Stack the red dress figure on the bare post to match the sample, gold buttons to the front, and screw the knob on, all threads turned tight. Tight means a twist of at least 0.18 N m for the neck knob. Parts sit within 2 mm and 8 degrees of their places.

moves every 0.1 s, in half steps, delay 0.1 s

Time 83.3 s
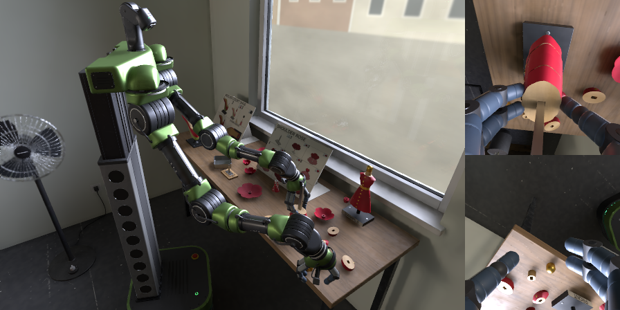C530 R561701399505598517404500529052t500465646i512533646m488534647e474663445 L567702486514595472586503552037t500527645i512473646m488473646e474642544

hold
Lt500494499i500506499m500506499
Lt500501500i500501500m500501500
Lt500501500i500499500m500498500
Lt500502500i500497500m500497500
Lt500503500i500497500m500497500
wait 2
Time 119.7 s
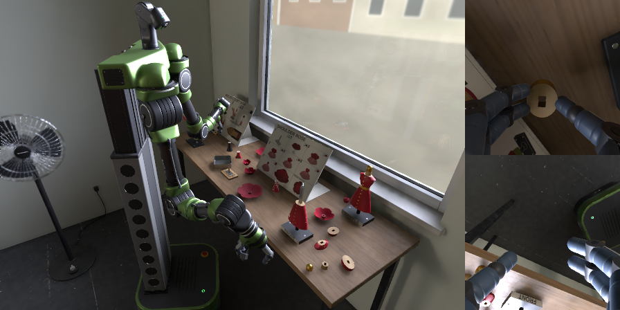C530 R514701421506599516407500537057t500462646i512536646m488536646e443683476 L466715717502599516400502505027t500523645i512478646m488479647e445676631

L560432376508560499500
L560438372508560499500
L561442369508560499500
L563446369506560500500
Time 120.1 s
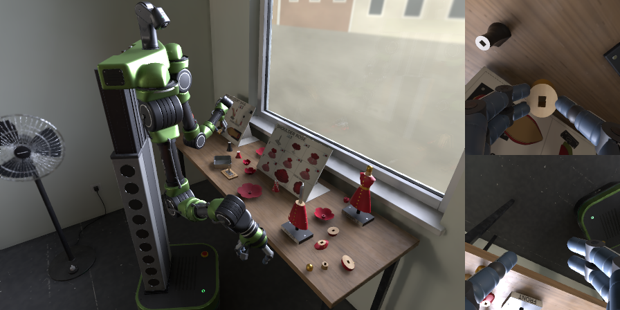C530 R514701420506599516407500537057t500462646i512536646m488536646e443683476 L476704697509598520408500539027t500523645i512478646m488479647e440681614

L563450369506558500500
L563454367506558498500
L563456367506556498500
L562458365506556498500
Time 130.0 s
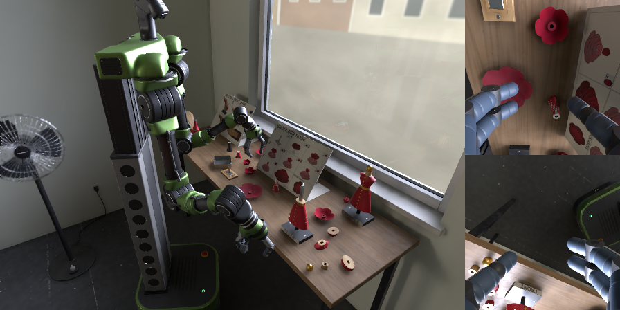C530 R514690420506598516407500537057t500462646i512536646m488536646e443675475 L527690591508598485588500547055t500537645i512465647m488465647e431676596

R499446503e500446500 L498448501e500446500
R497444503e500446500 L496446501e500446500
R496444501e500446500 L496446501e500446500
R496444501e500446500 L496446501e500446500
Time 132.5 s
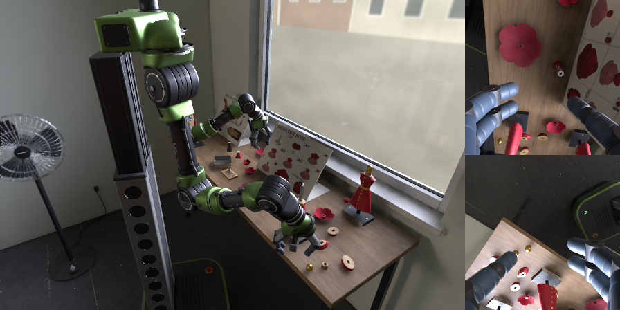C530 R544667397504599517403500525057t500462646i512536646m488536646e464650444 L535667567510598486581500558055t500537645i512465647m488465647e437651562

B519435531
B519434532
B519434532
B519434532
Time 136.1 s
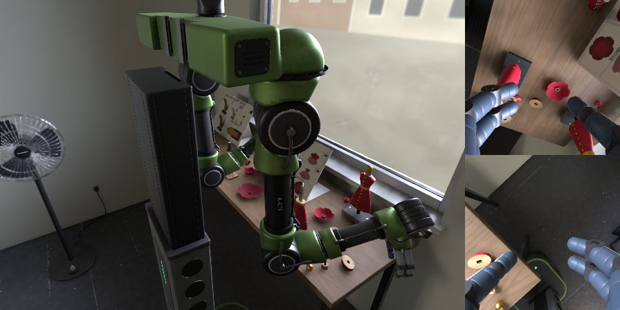C530 R619682398517598488497488401057t500462646i512536646m488536646e526650383 L563667518514598490560500580055t500537645i512465647m488465647e473651481

R482532587483404486500
R482532587483406486500
R484532587483406486500
R484532585483406486500
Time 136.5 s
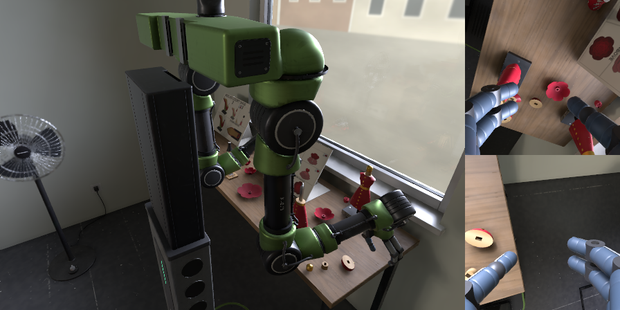C530 R617688413532594491548476416057t500462646i512536646m488536646e526651384 L563667518514598490560500580055t500537645i512465647m488465647e473651481

R484532585483406484500
R482532583483406484500
R482532583481406484500
R484530583481406484500
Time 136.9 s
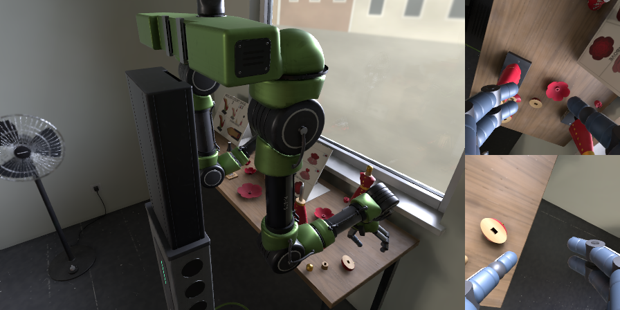C530 R615694427542591502582463456057t500462646i512536646m488536646e527650385 L563667518514598490560500580055t500537645i512465647m488465647e473651481

R484530581481406484500
R484530581481406486500
R484530579481406486500
R486530579479406488500
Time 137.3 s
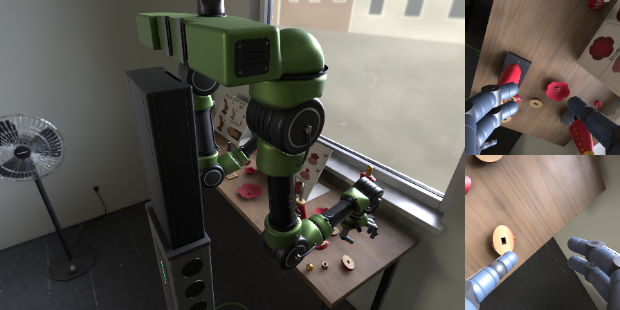C530 R613699441545588516588453510057t500462646i512536646m488536646e530650388 L563667518514598490560500580055t500537645i512465647m488465647e473651481

R485530577477406492500
R487528575474406494500
R487528573472406497500
R487528573470408499500
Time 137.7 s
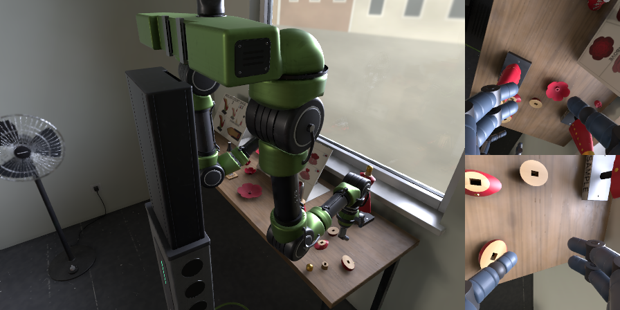C530 R611705455537589527565454560057t500462646i512536646m488536646e536649394 L563667518514598490560500580055t500537645i512465647m488465647e473651481

R487528573468408501500
R487528571466410501500
R488530567464410501500
R486532565464410503500
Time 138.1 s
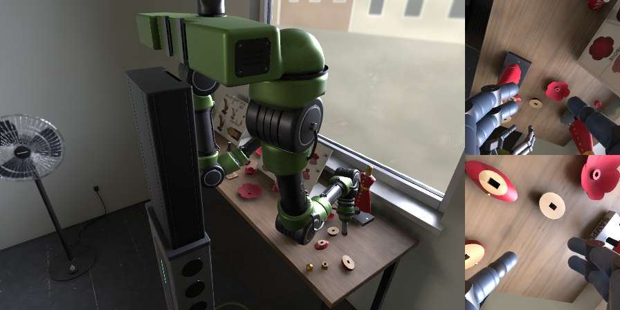C530 R610710467522594526523470592057t500462646i512536646m488536646e543646404 L563667518514598490560500580055t500537645i512465647m488465647e473651481

R486536563464410503500
R488540559466412503500
R489540549470424501500
R490536537476440500500
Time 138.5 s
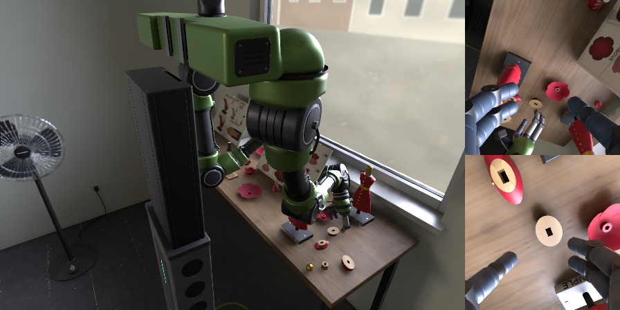C530 R608717478509599513473490596057t500462646i512536646m488536646e548640418 L563667518514598490560500580055t500537645i512465647m488465647e473651481

R492524521486462499500
hold
R498502500
hold
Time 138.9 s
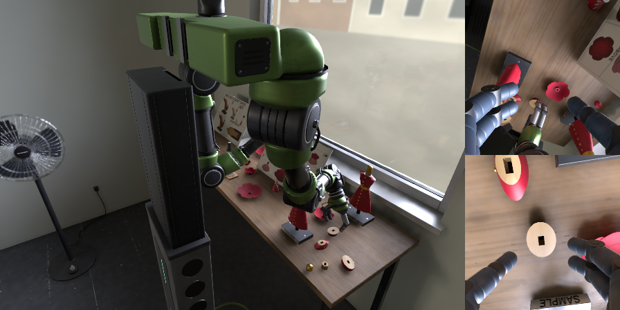C530 R607721482507600506452498588057t500462646i512536646m488536646e550636425 L563667519514598489560500580055t500537645i512465647m488465647e473651481

hold
hold
hold
R498522496
R499544494500500502500
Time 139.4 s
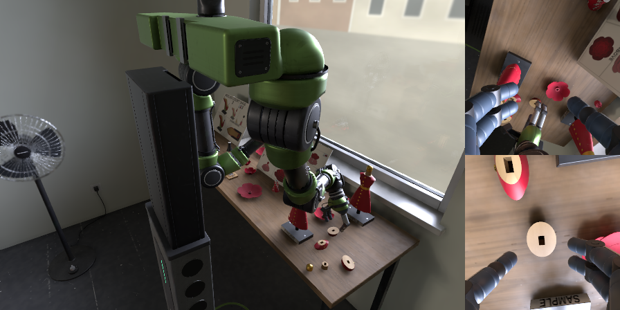C530 R607721482507600506453498588057t500462646i512536646m488536646e550636425 L563667518514598489560500580055t500537645i512465647m488465647e473651481

R499556494
R500550496
R500534498
R498520498
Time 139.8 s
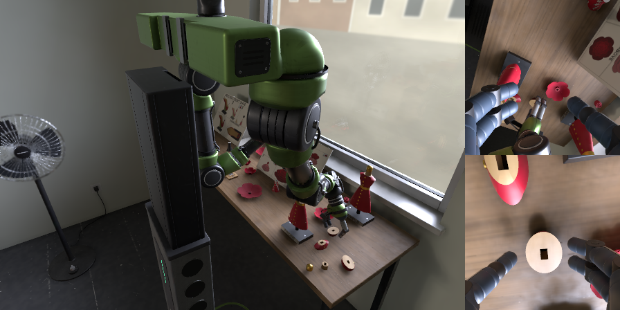C530 R607730481506600506453497588057t500462646i512536646m488536646e553633429 L563667518514598490560500580055t500537645i512465647m488465647e473651481

R498510498
hold
hold
Rt500504500i500496500m500496500
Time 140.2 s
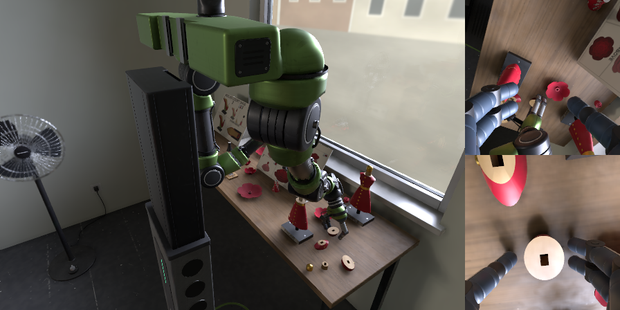C530 R607732481506600506453497588057t500462646i512536646m488536646e555631432 L563667518514598490560500580055t500537645i512465647m488465647e473651481

Rt500512500i500488500m500488500
Rt500512500
Rt500512500i500488500m500488500
Rt500503499i500498500m500498500
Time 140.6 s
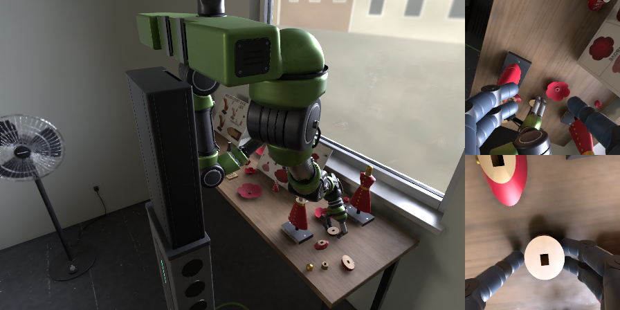C530 R607732481506600506453497588037t500472646i512526647m488526647e555631432 L563667518514598489560500580055t500537645i512465647m488465647e473651481

Rt500507498i500495499m500495499
Rt500512496i500492498m500492498
R498498498t500514496i500489497m500490497
Rm500490497
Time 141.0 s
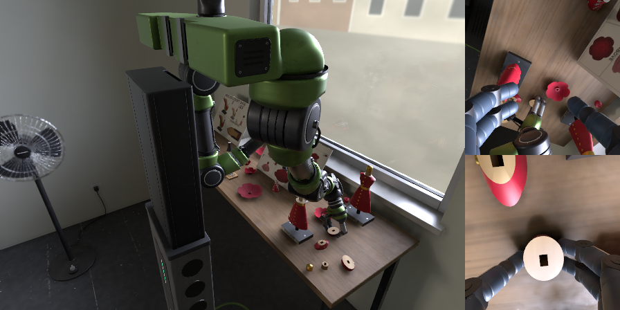C530 R607732481506600506453497588032t500476645i512525647m488524647e555631432 L563667518514598489560500580055t500537645i512465647m488465647e473651481

Rt500513496i500488497m500488497
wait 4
R500498496
hold
hold
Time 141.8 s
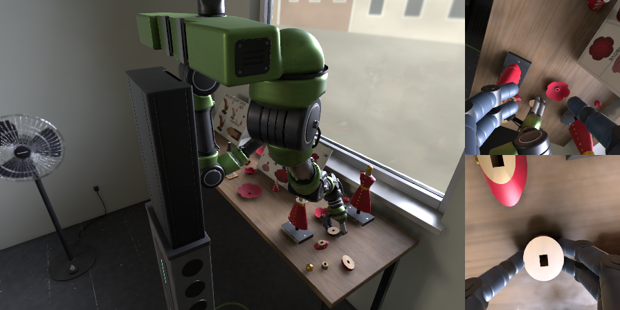C530 R607732481506600506453497588031t500476645i512524646m488524646e555631432 L563667518514598489560500580055t500537645i512465647m488465647e473651481

hold
R496480498500496504500
R494460499497492508500
R490436501497484512500
R484418502497478514500
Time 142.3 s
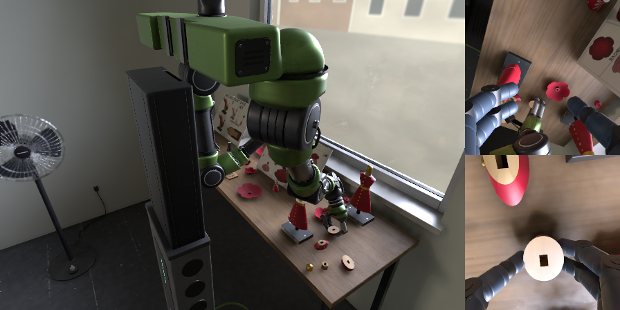C530 R607730481504600506451497587031t500476645i512524646m488524646e554632430 L563667519514598489560500580055t500537645i512465647m488465647e473651481

R480406502500470516500
R476396502502464516500
R472390501504458516500
R468382501506452517500
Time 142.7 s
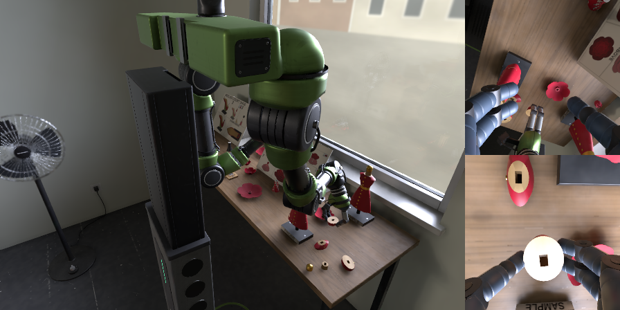C530 R604715482494600506438492578031t500476645i512524646m488524646e549638423 L563667518514598489560500580055t500537645i512465647m488465647e473651481

R464374503510446517500
R460368502514440517500
R456364502517436516500
R452364501519432516500
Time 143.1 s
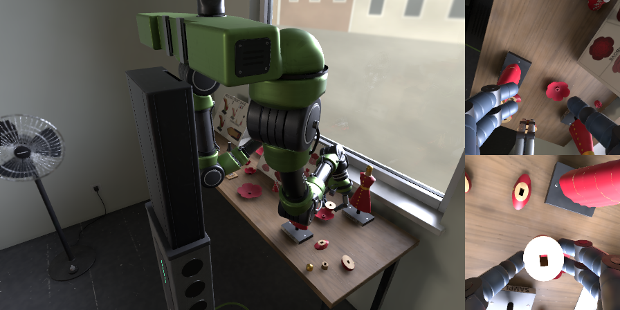C530 R598694483483598508419481556031t500476645i512524646m488524646e545642417 L563667518514598489560500580055t500537645i512465647m488465647e473651481

R447366503519428514500
R442370502521424512500
R432382502520420506500
R422400501518416498500
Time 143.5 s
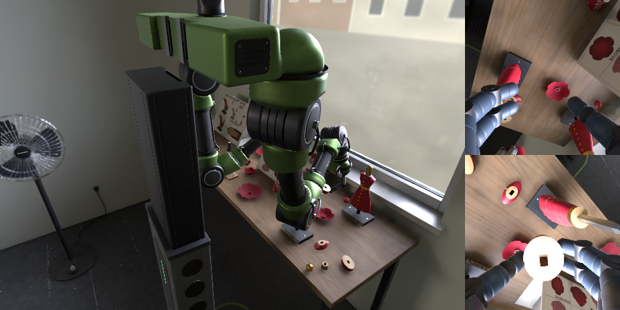C530 R589672484472595510406470517031t500476645i512524646m488524646e544643414 L563667518514598489560500580055t500537645i512465647m488465647e473651481

R414432500516416483500
R410462499513420469500
R416494500510436463500
R430514499508452463500
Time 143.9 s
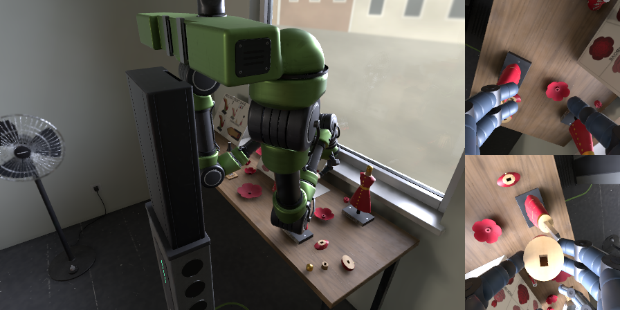C530 R576658485475597505408478468031t500476645i512524646m488524646e538645411 L563667518514598489560500580055t500537645i512465647m488465647e473651481

R456516498504472474500
R480510498503486486500
hold
hold
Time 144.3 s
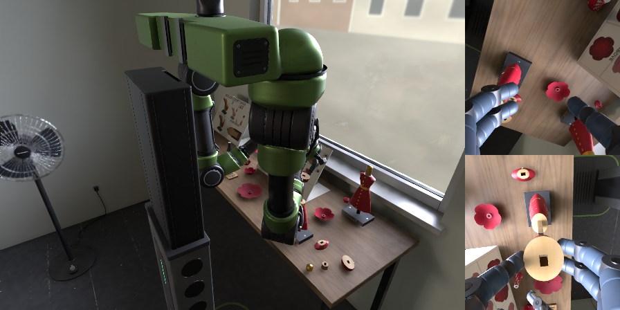C530 R567660485492600504415495448031t500476645i512524646m488524646e531648404 L563667518514598490560500580055t500537645i512465647m488465647e473651481

hold
hold
hold
hold
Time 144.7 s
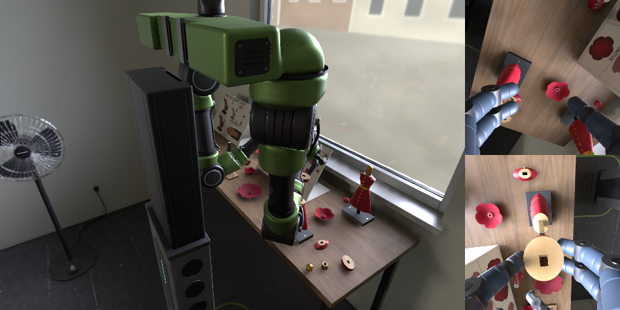C530 R567661485492600505415496447031t500476645i512524646m488524646e531648404 L563667519514598489560500580055t500537645i512465647m488465647e473651481

R496500498t500512497i500488496m500488496
hold
hold
R498500498
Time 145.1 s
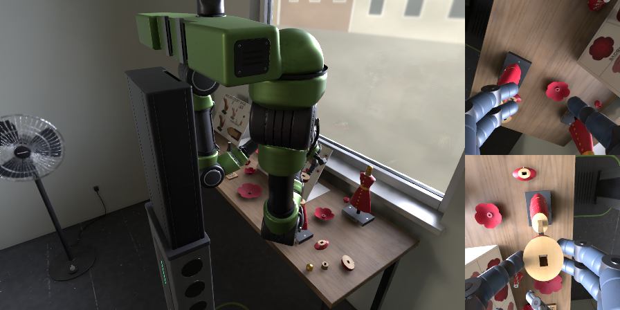C530 R567661485492600505415496447031t500475645i512524646m488523646e531648404 L563667518514598490560500580055t500537645i512465647m488465647e473651481

hold
hold
R498506496498502498500
R498516496498504496500
R498526496
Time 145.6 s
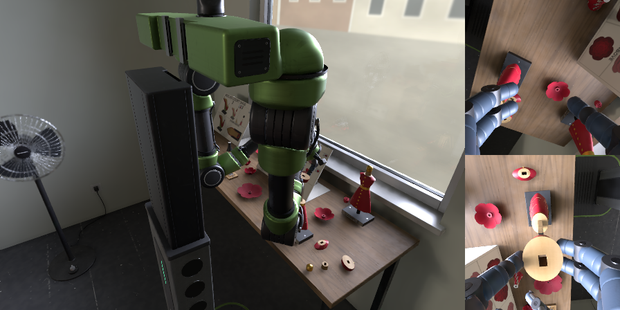C530 R567661485492600504415496447031t500475645i512523646m488523646e530648403 L563667518514598490560500580055t500537645i512465647m488465647e473651481

R498530498
R498534498
R498540498
R498558498
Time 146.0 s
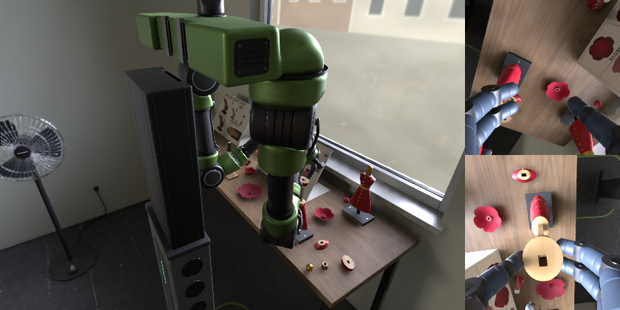C530 R567666485494600504414497449031t500475645i512523646m488523646e529649401 L563667518514598489560500580055t500537645i512465647m488465647e473651481

R498576498
R498592498
R498592498m500490497
R498570498
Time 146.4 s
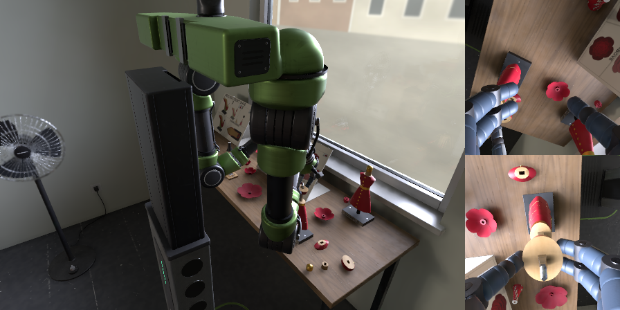C530 R567678485494600504414496449031t500475645i512523646m488523646e528649397 L563667518514598490560500580055t500537645i512465647m488465647e473651481

R498540500
hold
hold
R498500498
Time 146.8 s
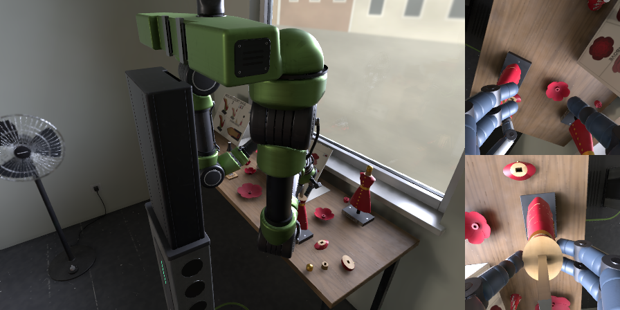C530 R567687485494600504414496449031t500475645i512523646m488523646e527650394 L563667518514598490560500580055t500537645i512465647m488465647e473651481

hold
hold
Rt500507499i500495499m500495499 L484510521500486500500
Rt500499500i500499500m500499500 L470522545500472500500
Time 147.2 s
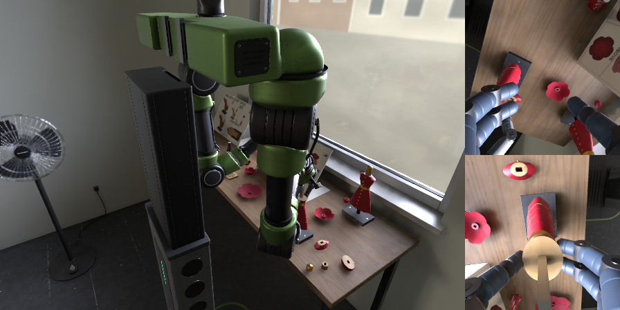C530 R567687485494600504414497449031t500475645i512523646m488523646e527650394 L563667518514598490560500580055t500537645i512465647m488465647e473651481

Rt500499500i500501500m500502500 L453538576500454500500
Rt500497500i500503500m500503500 L443548593500444500500
Rt500497500i500504500m500504500 L443548593502444500500
R500496496t500492500i500508500m500508500 L450540580502454500500
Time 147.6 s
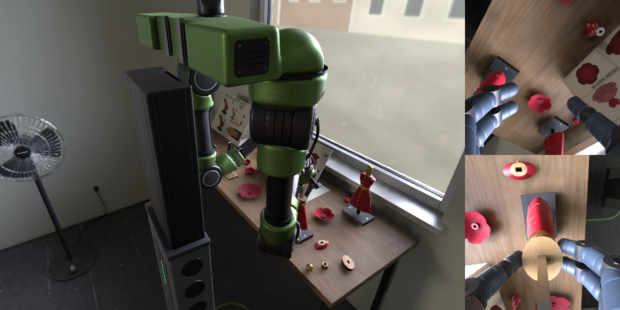C530 R567687484494600504414497449036t500472646i512525646m488525646e527650394 L556674531516598493537501593055t500537645i512465647m488465647e470651480

R512480477t500492500i500509500m500509500 L467524549502470500500
R526462454 L484510523
R545438426
R557428407500504500500t500497500i500504501m500504501
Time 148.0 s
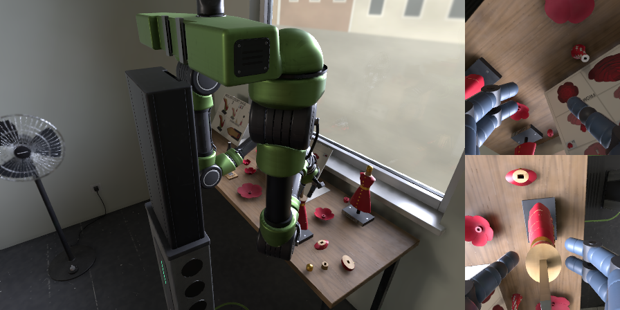C530 R569683480494600504414497449052t500464646i512534646m488534646e527650393 L551678540517598496521501598055t500537645i512465647m488465647e470651480

R554446415502526504500t500496500i500505501m500505501
R544478434503550508500t500496500i500504500m500504500
R535508453507574513500
R532522463509586515500
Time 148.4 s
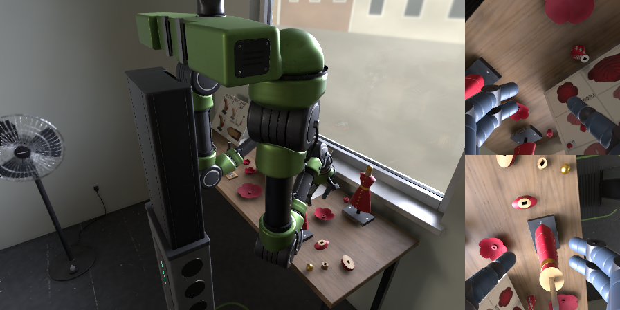C530 R578676467491599507407495464060t500461646i512538647m488538647e526650388 L551678540517598496520500598055t500537645i512465647m488465647e470651480

R531530467509592515500
R529534469509592513500
R529538469509592513500
R527538468511592513500
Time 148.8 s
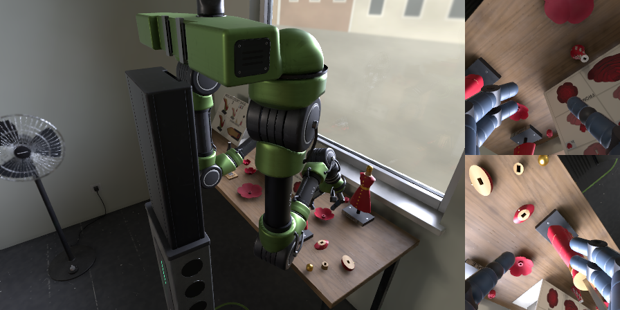C530 R583681462490598518402487516061t500460646i512539646m488539646e525650387 L551678540517598496520500598055t500537645i512465647m488465647e470651480

R529540471511592513500
R527542470511594511500
R527542470511594511500
R527544470511594511500
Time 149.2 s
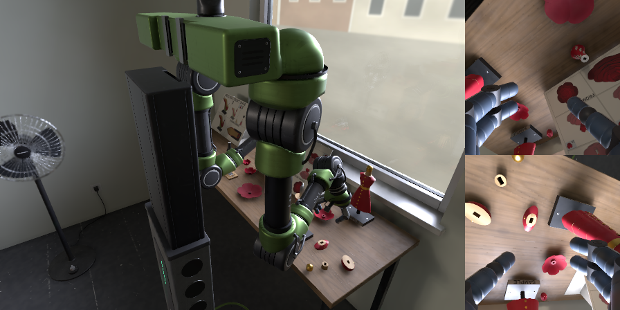C530 R588688457495596529426477563061t500460646i512539646m488539646e526650386 L551678540517598496520500598055t500537645i512465647m488465647e470651480

R527544472513592511500
R527544472513592511500
R527544472515592509500
R527544474515592509500
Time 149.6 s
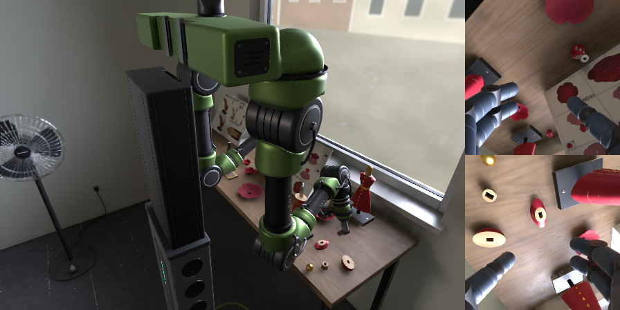C530 R593696453507593536471467590061t500460646i512539646m488539646e526650386 L551678540517598496520500598055t500537645i512465647m488465647e470651480

R527544474515592509500
R525544474515592511500
R525544474515592513500
R524542476515592513500
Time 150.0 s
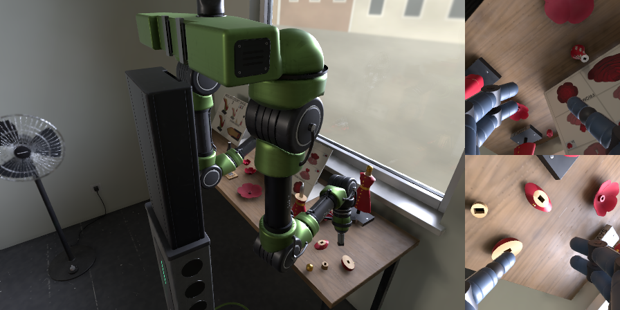C530 R598703448522591536523459588062t500460646i512539646m488539646e526650386 L551678540517598496520500598055t500537645i512465647m488465647e470651480

R524542476513592515500
R524542476510592517500
R524540478506592523500
R524540478504592526500
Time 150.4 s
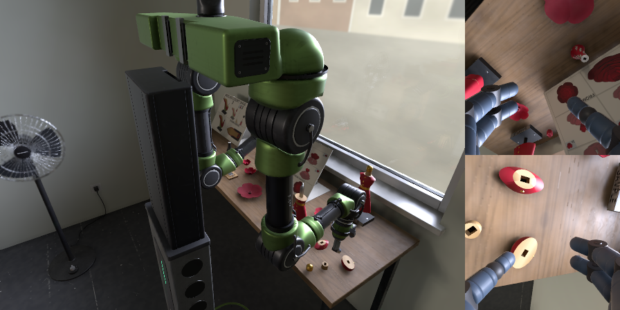C530 R602711444531591528568458560062t500460646i512539646m488539646e528650387 L551678540517598496520500598055t500537645i512465647m488465647e470651480

R524542480499590530500
R524542480497584534500
R520538484493570535500
R515530487491552533500
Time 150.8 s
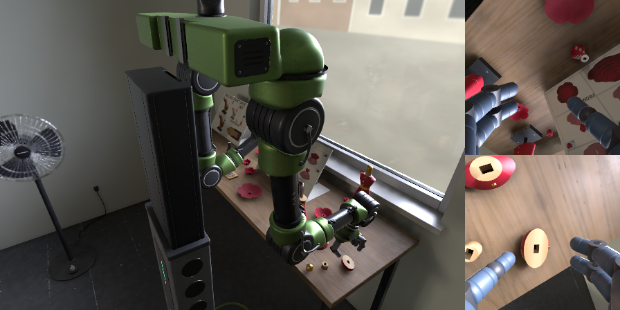C530 R606718441525596512595473516062t500460646i512539646m488539646e535650391 L551678540517598496520500598055t500537645i512465647m488465647e470651480

R509518491492530523500
hold
hold
hold
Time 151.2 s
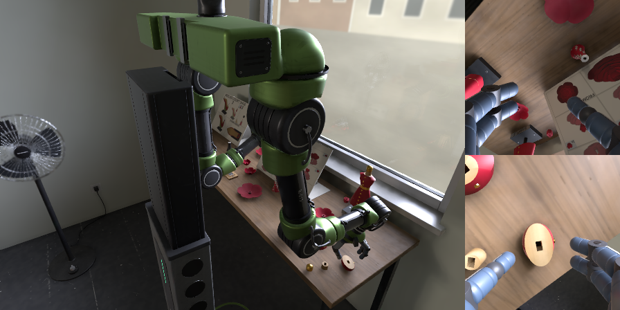C530 R608722439514599505599486499062t500460646i512539646m488539646e543648395 L551678540517598496520500598055t500537645i512465647m488465647e470651480

hold
hold
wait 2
R500500502
hold
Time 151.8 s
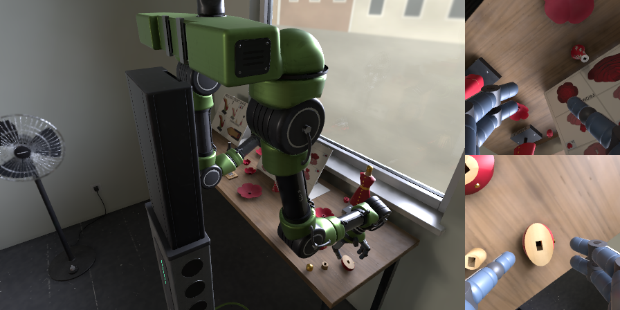C530 R608722439514599505599486499062t500460646i512539646m488539646e543648395 L551678540517598496520500598055t500537645i512465647m488465647e470651480

L498500498
hold
hold
R498522498495496512500
R496544498492492521500
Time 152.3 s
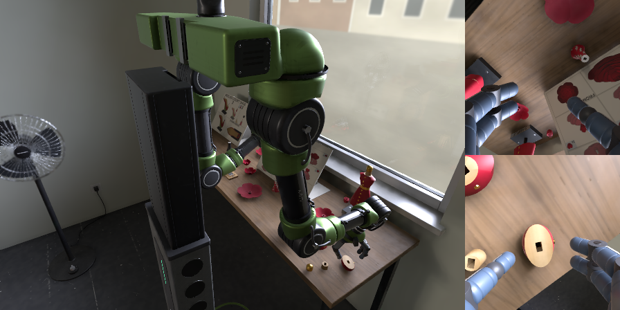C530 R608722440514599505599486499062t500460646i512539646m488539646e544648395 L551678540517598496520500598055t500537645i512465647m488465647e470651480

R498556498490492521500
R498550500495494514500
R498536500497496506500
R496520498
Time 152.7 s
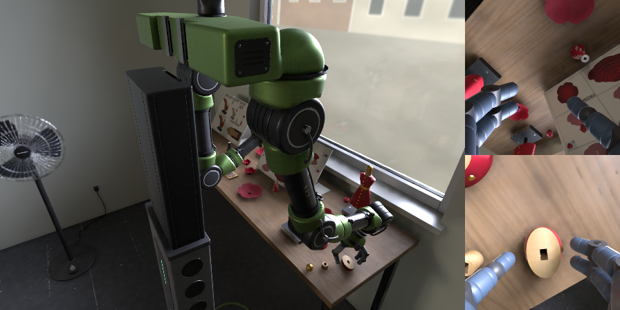C530 R607730439503600501600497504062t500460646i512539646m488539646e552644400 L551678540517598496520500598055t500537645i512465647m488465647e470651480

R498508498
hold
hold
Rt500504500i500496500m500496500
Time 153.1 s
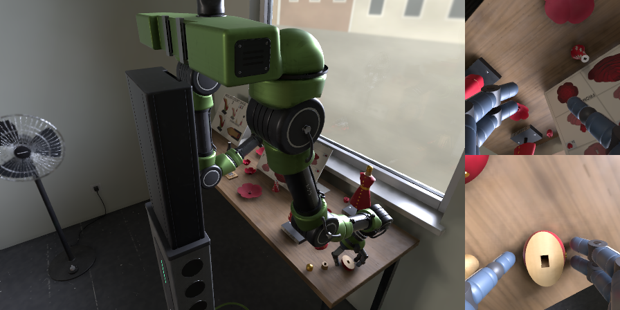C530 R607732439502600501600498505061t500460645i512539646m488539646e554644401 L551678540517598496520500598055t500537645i512465647m488465647e469651480

Rt500512500i500488500m500488500
R498502498i500488500m500488500 L500498500
Rt500512500i500488500m500488500
Rt500502500i500499500m500499500
